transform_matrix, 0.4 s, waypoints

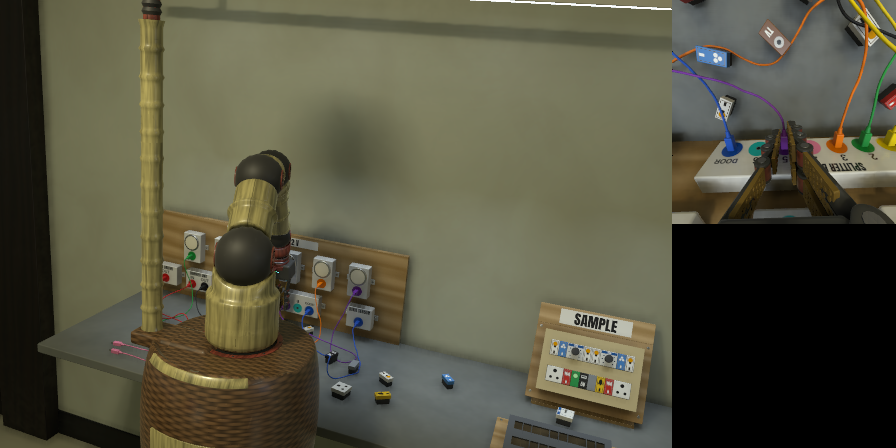R 781 244 86, 24 1 -97, -1 100 0, 11. Base. Camera -1087 -596 968, 91 32 -27, 35 -93 8
matrix: -0.970 -0.010 0.241 0.781 -0.008 1.000 0.007 0.244 -0.241 0.005 -0.971 0.086; gripper: 0.011
base: 0.000 0.000 0.000

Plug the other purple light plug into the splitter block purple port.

matrix: -0.971 -0.010 0.239 0.779 -0.009 1.000 0.006 0.244 -0.240 0.004 -0.971 0.087; gripper: 0.032
base: 0.000 -0.001 0.000
